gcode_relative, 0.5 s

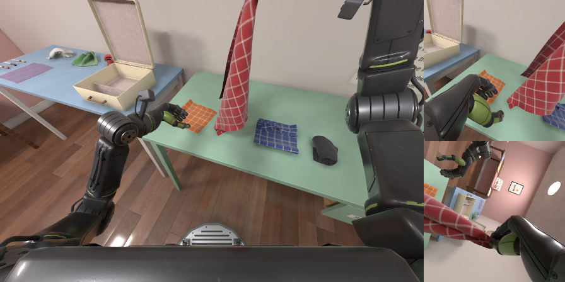R 567 -91 692, 89 29 -35, -31 95 0, 0, tips 15 48 123, 21 55 127, 4 51 126, -13 47 122, -27 49 110. L 470 95 365, 23 -73 -64, -96 -29 -1, 40, tips 15 -19 124, 21 -75 125, 4 -75 125, -13 -75 122, -28 -77 109. Base. Head 0 52. Camera 98 0 719, 61 0 -79, 0 -100 0

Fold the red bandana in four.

T1 G91 G1 X0.0 Y0.5 Z3.3 A0.0 B-0.4 C0.6 S0.0
T2 G91 G1 X0.5 Y0.3 Z0.2 A0.0 B0.3 C0.4 S40.8
